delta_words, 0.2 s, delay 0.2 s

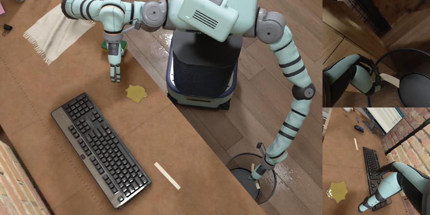R -187 1061 574, 0 100 1, -14 1 -99, 81, tips 13 -10 103, 18 89 104, 3 90 105. L 373 1659 304, 0 100 0, 62 0 78, 0, tips 15 -31 90, 18 -41 91, 6 -38 52. Camera 2020, -4 93 37, 100 4 0

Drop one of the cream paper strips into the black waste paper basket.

R right 0t500500500 L right 0 open 18t499513500i496481501m500501509
